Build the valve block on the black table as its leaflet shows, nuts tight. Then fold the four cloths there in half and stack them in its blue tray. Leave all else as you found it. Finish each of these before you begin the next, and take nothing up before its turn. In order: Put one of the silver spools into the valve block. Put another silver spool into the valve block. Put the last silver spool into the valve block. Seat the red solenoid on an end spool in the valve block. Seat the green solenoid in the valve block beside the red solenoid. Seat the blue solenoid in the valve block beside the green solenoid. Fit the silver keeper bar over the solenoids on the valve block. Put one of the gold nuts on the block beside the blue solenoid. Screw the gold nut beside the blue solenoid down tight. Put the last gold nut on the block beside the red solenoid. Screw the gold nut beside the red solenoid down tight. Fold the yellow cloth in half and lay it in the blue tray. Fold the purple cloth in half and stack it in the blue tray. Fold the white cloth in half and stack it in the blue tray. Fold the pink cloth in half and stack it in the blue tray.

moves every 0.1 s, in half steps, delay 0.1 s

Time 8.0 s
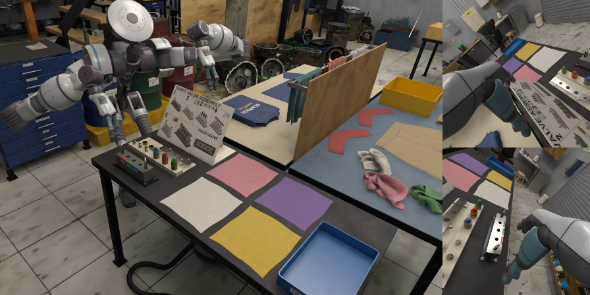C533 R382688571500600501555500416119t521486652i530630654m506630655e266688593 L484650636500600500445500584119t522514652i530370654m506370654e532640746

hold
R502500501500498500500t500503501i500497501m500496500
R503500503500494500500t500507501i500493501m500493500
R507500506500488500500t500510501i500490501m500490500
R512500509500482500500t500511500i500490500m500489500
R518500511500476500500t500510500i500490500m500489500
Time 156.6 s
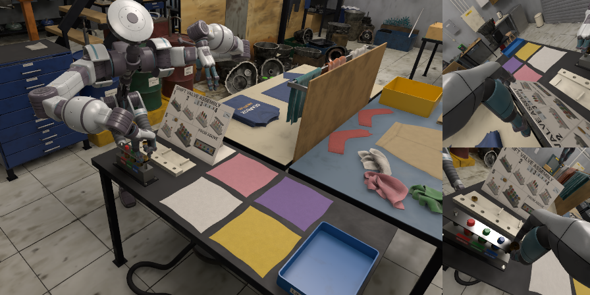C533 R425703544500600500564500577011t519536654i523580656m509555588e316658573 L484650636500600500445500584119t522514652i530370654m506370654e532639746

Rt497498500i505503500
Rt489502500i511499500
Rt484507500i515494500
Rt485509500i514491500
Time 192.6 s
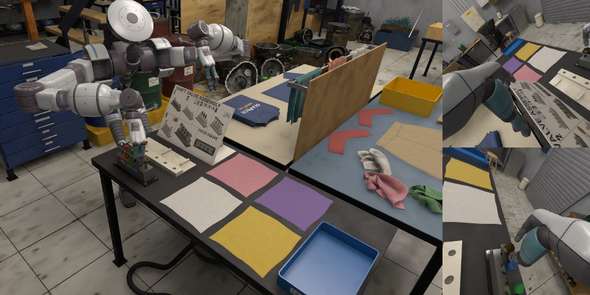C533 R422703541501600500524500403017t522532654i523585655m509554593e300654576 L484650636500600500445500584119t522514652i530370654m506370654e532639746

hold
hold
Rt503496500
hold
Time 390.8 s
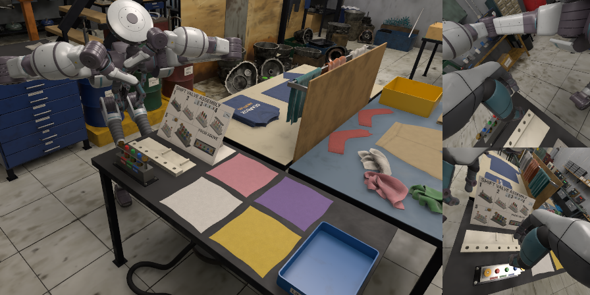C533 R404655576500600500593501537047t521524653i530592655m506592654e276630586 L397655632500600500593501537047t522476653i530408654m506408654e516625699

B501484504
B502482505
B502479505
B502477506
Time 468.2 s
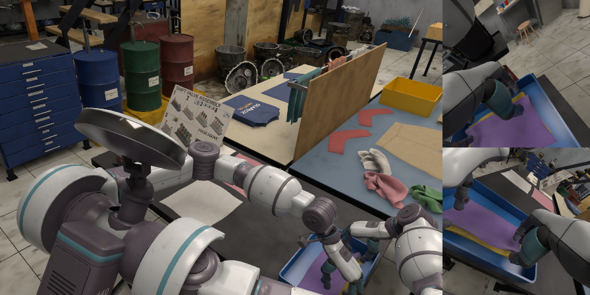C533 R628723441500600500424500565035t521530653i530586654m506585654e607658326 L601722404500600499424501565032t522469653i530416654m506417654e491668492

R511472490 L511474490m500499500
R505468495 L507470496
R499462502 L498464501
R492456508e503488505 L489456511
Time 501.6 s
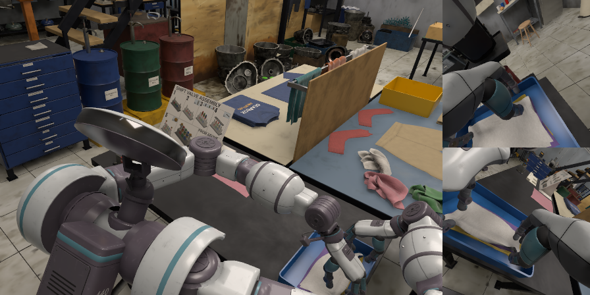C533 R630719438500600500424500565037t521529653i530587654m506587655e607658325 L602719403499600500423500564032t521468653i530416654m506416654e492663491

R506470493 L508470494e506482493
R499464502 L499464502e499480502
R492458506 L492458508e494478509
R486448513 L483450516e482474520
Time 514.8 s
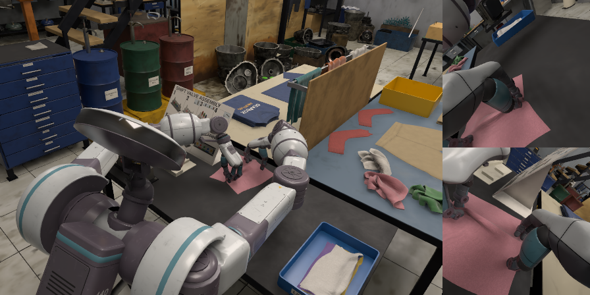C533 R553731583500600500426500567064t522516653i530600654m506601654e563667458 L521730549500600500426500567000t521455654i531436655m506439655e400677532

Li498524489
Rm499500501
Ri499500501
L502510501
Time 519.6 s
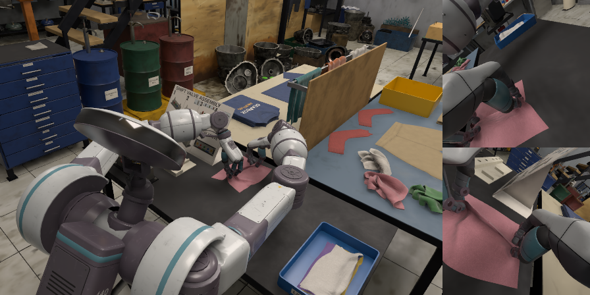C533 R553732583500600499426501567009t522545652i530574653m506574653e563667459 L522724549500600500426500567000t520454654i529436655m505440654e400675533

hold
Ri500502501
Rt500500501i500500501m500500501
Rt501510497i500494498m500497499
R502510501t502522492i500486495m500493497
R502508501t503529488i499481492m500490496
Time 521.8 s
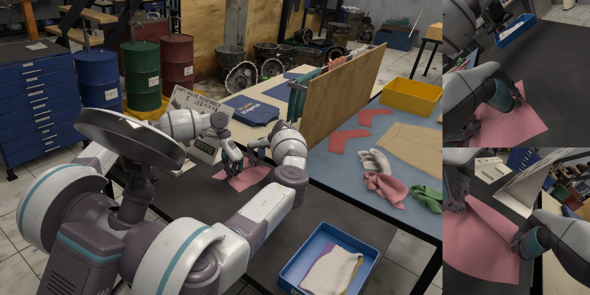C533 R553731583500600499426500567000t522552651i528568654m506564652e563667459 L522724549500600500426500567000t520454654i529436655m505440654e400675533

R502480501i502479491 L500494500
R502472501502500499500t504527487 L500492500
R500470500t503528487 L501490498
R500468500 L500488500
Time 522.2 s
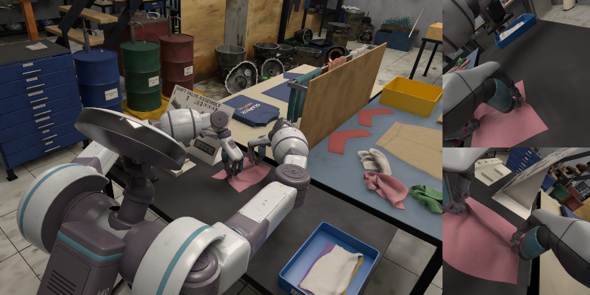C533 R553728583500600500426501567000t523552651i536565654m506564653e564666458 L522723549500600499426500567000t520454654i529436655m505440654e400675533

R500464500i492484492 L500482500
R500456500i492484493m500492496 L499470502e497478503
R500450500i493483492 L500462500
R500444500e500466500 L500452500
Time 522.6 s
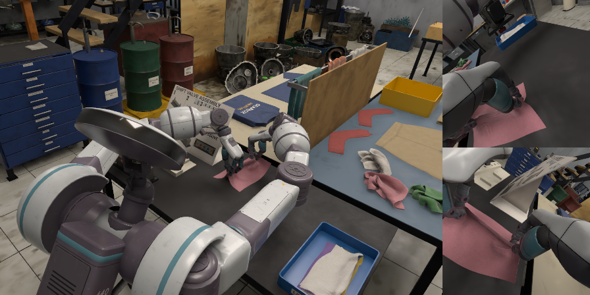C533 R553721583501600500426500567000t521553651i533565654m506564653e565662457 L522720549500600499426500567000t520454654i529436655m505440654e400673533

R500440500i496481491e500464500 L501448498
R500440500e498466499 L498444499
R500444500i501480491e498472501 L498446499
R499448502e496472501 L500446500
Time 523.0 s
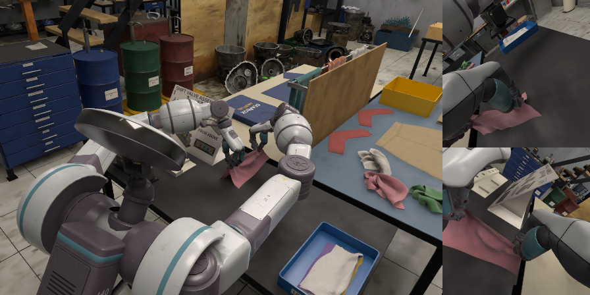C533 R553709583501600500426500567000t517553651i525566654m504566654e566656457 L522709549500600500426500567000t520454654i529436655m505440654e400667534

R502452501e495474503 L500452500
R502454501 L500454500
R501462498 L499462498
R500474500 L499474498
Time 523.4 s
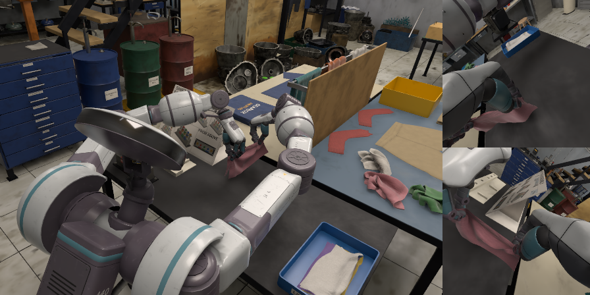C533 R553699583501600500426500567000t518552651i528566654m505566654e565650458 L522699549500600500426500567000t520454654i529436655m505440654e401662534

R501484502 L500482500
L499492502
hold
L500500500
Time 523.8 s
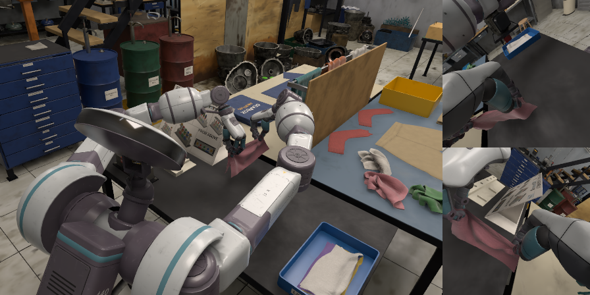C533 R553695583501600500426500567000t518552651i528566654m505566654e564648458 L521695549500600499426500567000t520454654i529436655m505440654e401661534

hold
hold
hold
R500500500
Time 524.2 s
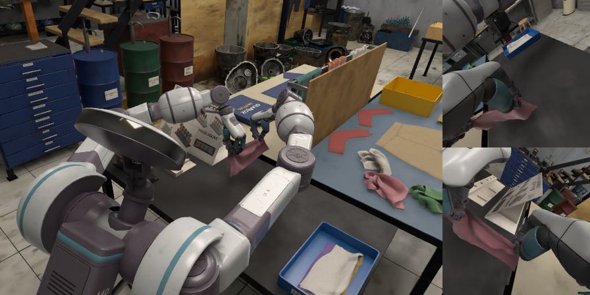C533 R553695583501600500426500567000t518552651i528566654m505566654e564648458 L522695549500600499426500567000t520454654i529436655m505440654e401661534

hold
hold
hold
hold
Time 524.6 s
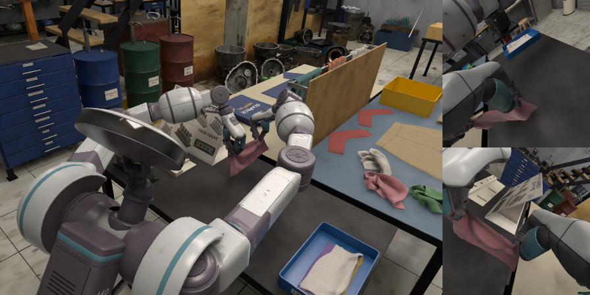C533 R553695583501600500426500567000t518552651i528566654m505566654e564648458 L522695549500600499426500567000t520454654i529436655m505440654e401661534

hold
hold
hold
hold
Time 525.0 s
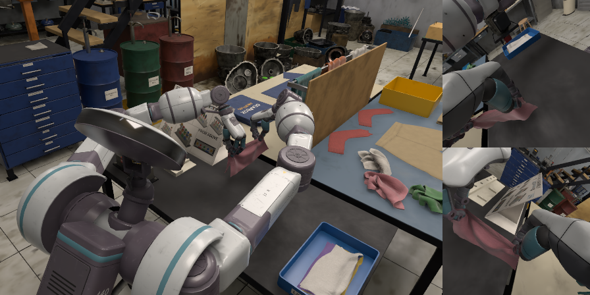C533 R553695583501600500426500567000t518552651i528566654m505566654e564648458 L522695549500600499426500567000t520454654i529436655m505440654e401661534

hold
hold
hold
Rm502489495
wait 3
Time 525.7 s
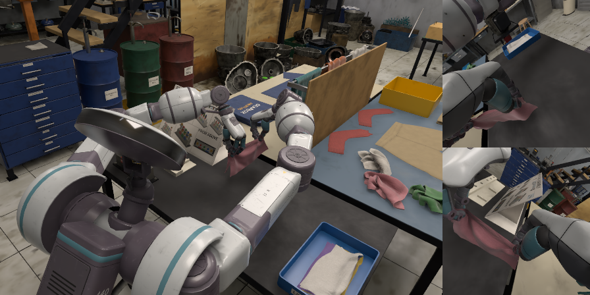C533 R553695583501600500426500567000t518552651i528566654m506566654e564648458 L522695549500600499426500567000t520454654i529436655m505440654e401661534

hold
hold
hold
hold
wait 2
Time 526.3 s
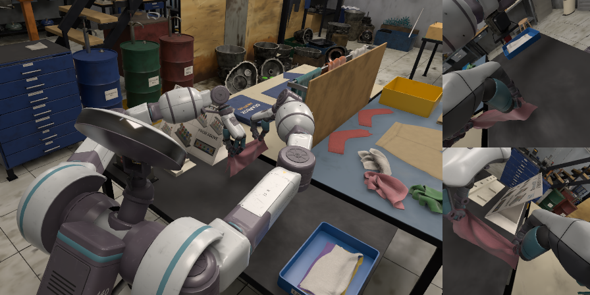C533 R553695583501600500426500567000t518552651i528566654m506566654e564648458 L522695549500600499426500567000t520454654i529436655m505440654e401661534

hold
hold
hold
hold
hold
Rm501489494
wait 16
R500500494 L498500493
R497500487 L495500486500498500500
R494500476 L492500475
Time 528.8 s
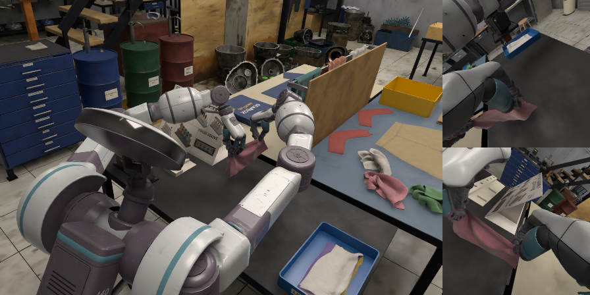C533 R553695583501600500426500567000t517552651i528566654m506566654e565648457 L521695549500600499426500567000t520454654i529436655m505440654e401661534

R488500466 L491500464
R486500453e556496453 L488500451
R484500444499498502500e560492446 L484498444e466500497
R482498435e560492439 L482498437500498500500e461496498
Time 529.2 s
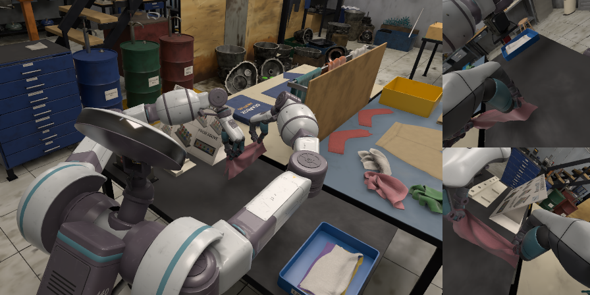C533 R551695576501600500426501567000t517552651i528566654m506566654e573648450 L520695542500600500425500566000t520454654i529436655m505440654e397662534

R478498430e561492436 L480498428e464496496
R475498423e558494433 L480500422e462500496
R476500419e554494432 L478500420e464502496
R475500417499498502500e552494431 L476500419e468502496
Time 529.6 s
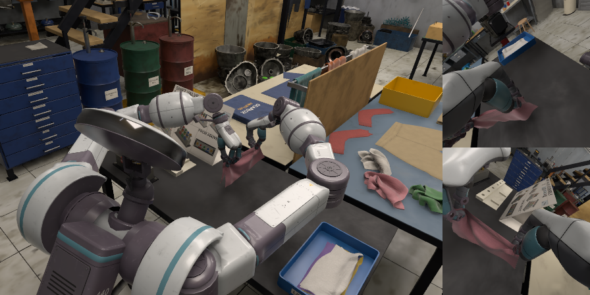C533 R546695563501600500425500567000t517552651i528566654m506566654e585646438 L516695528500600500425499566000t520454654i529436655m505440654e389661533

R475502415e547494434 L477500417498500499500e468500496
R475500417e542494435 L479498418e470498496
R475500417e538494438 L478498420e472498497
R476500421e532494442 L478500421e480500497
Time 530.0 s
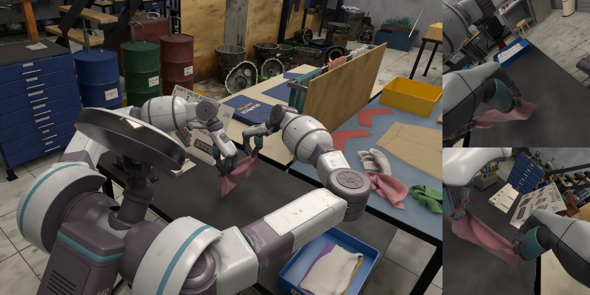C533 R541695546501600501425500566000t517552651i528566654m506566654e595645424 L511695512500600500425500566000t520454654i529436655m505440654e383661533

R477498425e527494445 L480500426498498499500e480498497
R477500432498498501500e524496450 L481500431e488498497
R479500438e520498456 L483500440e490496497
R483500448e516498463 L484500450
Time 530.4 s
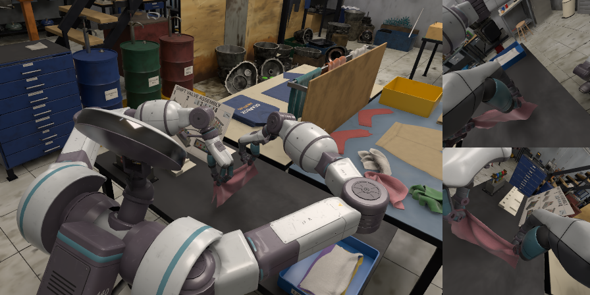C533 R537695531501600501425500566000t517552651i528566654m506566654e601643412 L507695497500600500424500565000t520454654i529436655m505440654e379660532

R487500457e512498472 L488502460
R492500469500498500500e507496481 L491500471
R495500480 L495500480
hold
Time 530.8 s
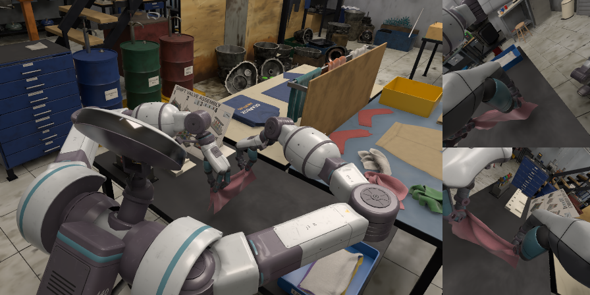C533 R534695522501600500424500565000t517552651i528566654m506566654e604643406 L504695488500600500424500565000t520454654i529436655m505440654e377659532

hold
hold
hold
hold
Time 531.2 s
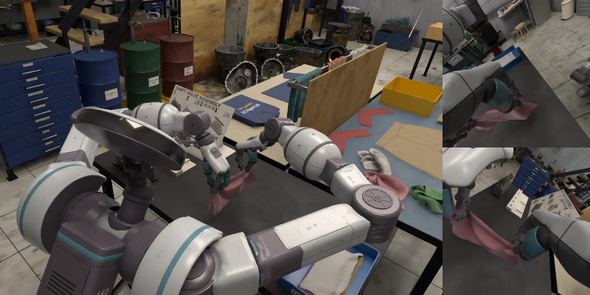C533 R533695521501600501424500565000t517552651i528566654m506566654e604643405 L504695487500600500424500565000t520454654i529436655m505440654e377659532

hold
hold
hold
hold
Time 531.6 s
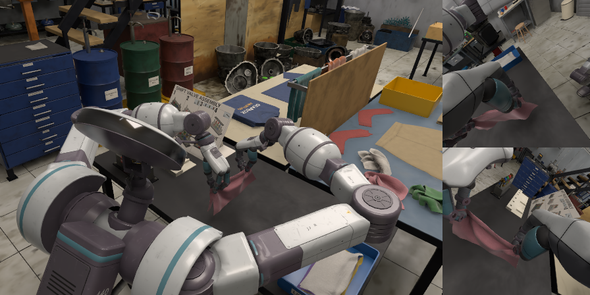C533 R533695521501600500424500565000t517552651i528565654m506566655e604643405 L504695487500600500424501565000t520454654i529436655m505440654e377659532

hold
hold
hold
hold
hold
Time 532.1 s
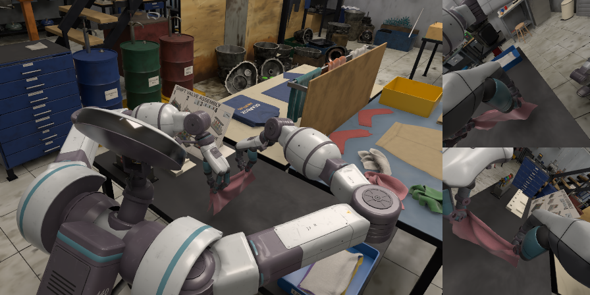C533 R533695521501600500424500565000t517552651i528565654m506567655e604643405 L504695487500600500424501565000t520454654i529436655m505440654e377659532

hold
hold
hold
hold
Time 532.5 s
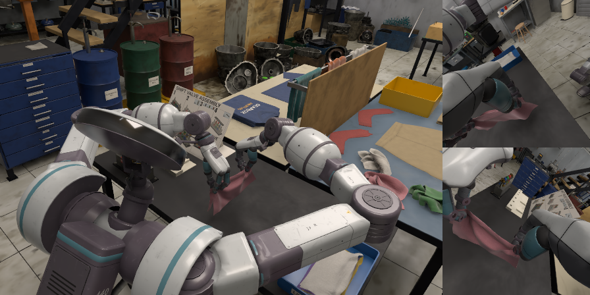C533 R533695521501600500424500565000t517552651i528565654m506567655e604643405 L504695487500600500424501565000t520454654i529436655m505440654e377659532

hold
hold
hold
hold
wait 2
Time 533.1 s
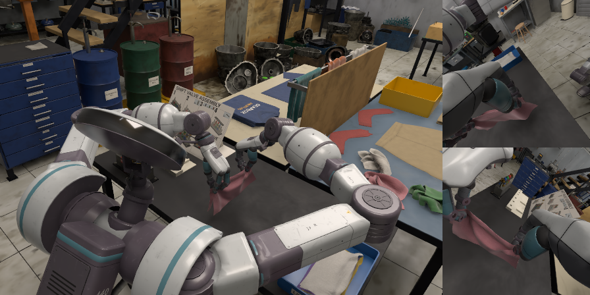C533 R533695521501600500424500565000t517552651i528565654m506567655e604643405 L504695487500600500424501565000t520454654i529436655m505440654e377659532

Rt508529487
hold
hold
hold
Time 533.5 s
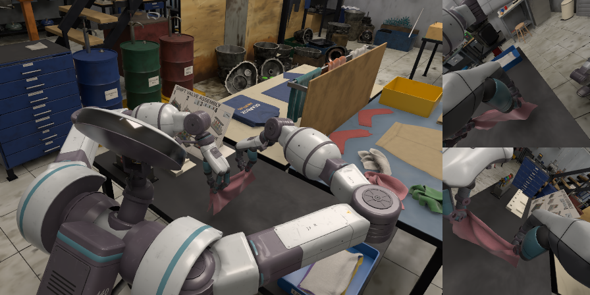C533 R533695521501600500424500565000t517552651i528565654m506567655e604643405 L504695487500600500424501565000t520454654i529436655m505440654e377659532

hold
R501506498t508526489i501482492m501490495 L502506499t505465486i500523490m502509495
R503514497t507521492i501485494m501491496 L503514497t504471489i500519492m502508496
R508524494t507517494i501488495m501493496 L506524493t504474491i500517493m502507497
R510530492t506515495i500489496m500493497 L510530492t503477492i500515494m501506497
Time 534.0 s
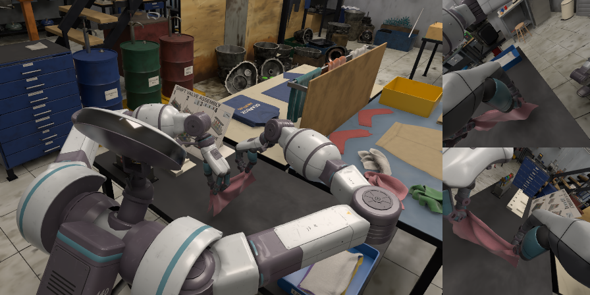C533 R534697520501600500424500565000t517552651i529565654m506567655e604643405 L504697486500600500424500565000t520454654i528436655m505440655e378660532

R511536490t506514496i500490496m500494497 L513534491500498500500t503479493i501514495
R513538489t505512496i500491497 L513536489t503480493i500513495m501505497
R514536487i500492497 L511536489t502482494i500512495
R514530487t505511497i499492497e506510485 L513532489
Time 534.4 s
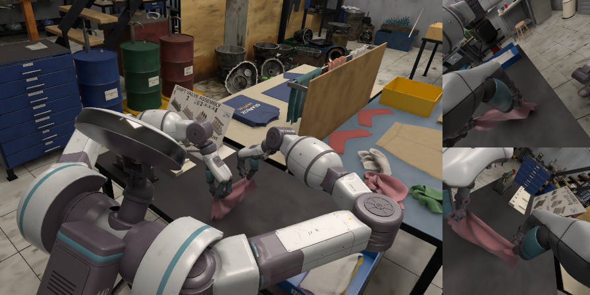C533 R536704518501600500424500565000t518551652i530566654m505567655e605647402 L507704484500600499423500564000t521455654i529438655m506440654e380663532

R514526487e507508483 L516526488t502481494i500509496
R516520488t505510497m501495498e507508483 L516522486t502482495m500504498
R518518486e507510481 L519518484e520502503
R521516485e508510479 L519518484
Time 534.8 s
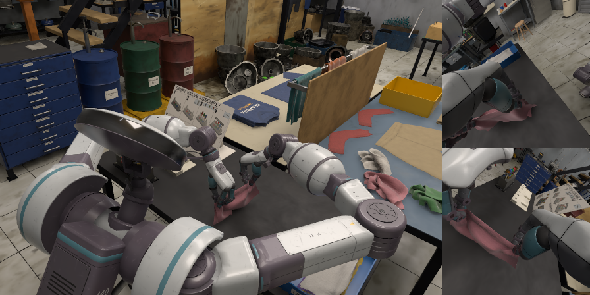C533 R539709516501600500424500565000t518551652i530566654m506567655e607649399 L510709482500600500423500564000t521455654i530438655m506440654e383667532

R521514485i499493497e505504481 L519514484
R519514484 L517516484
R513506489 L513508489
R509510490 L509510490
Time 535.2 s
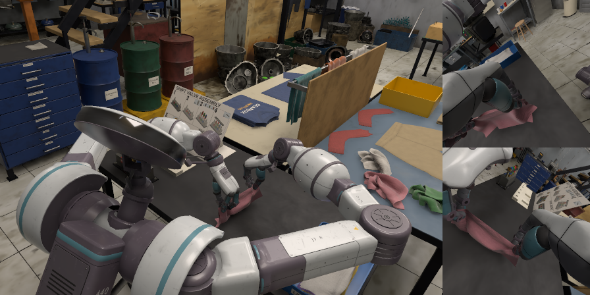C533 R543712513501600501424500565000t518551652i530566654m506567655e608650395 L514712479500600500423500564000t521455655i530438655m506440655e387666533

L505502497
hold
hold
hold
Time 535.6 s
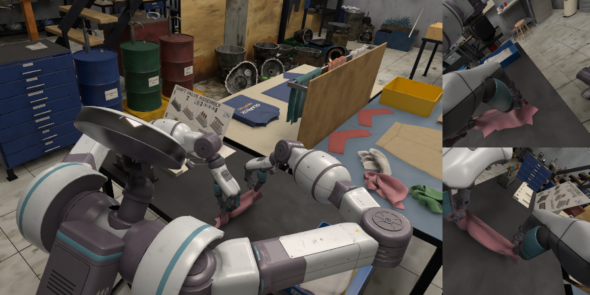C533 R544712512501600500424500565000t518551652i530566654m506567655e608651394 L514713478500600500423500564000t521455655i530438655m506440655e389667533

hold
Rm500503500
hold
Rm500503500
Rm500503500
